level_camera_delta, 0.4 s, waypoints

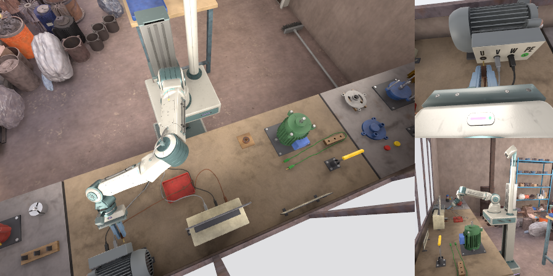R -351 959 -37, 28 63 -72, -93 0 -36, 12. Base. Camera 1044, 2 92 40, 100 -2 0

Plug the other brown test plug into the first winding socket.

R505500488500501501488 B500500500
